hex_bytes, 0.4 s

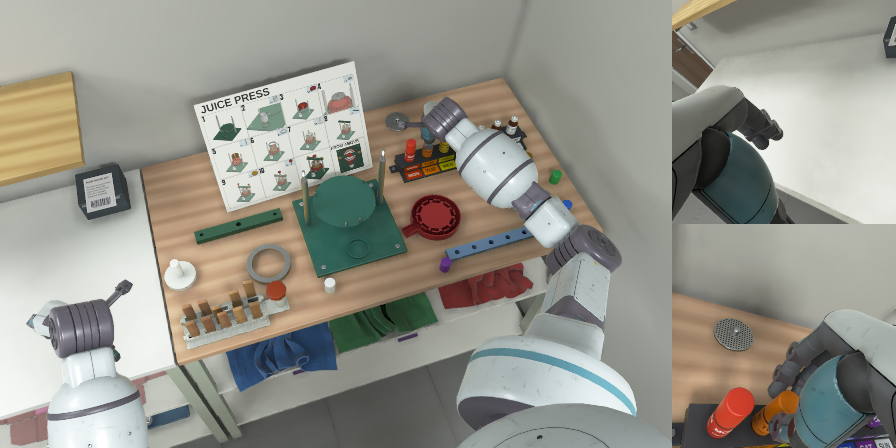R 239 1306 1103, -1 100 3, 17 -3 99, 15, tips 20 40 152, 35 74 154, 10 77 154. L -511 1116 444, 0 100 0, 91 0 -41, 119, tips 21 14 152, 30 -130 154, 6 -130 154. Base. Camera 1406, -1 84 54, 100 1 0

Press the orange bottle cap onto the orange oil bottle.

80A800674800800800FE27EC72688C81887484A80786C843800800800800800800000800800800800800800800800800800800800
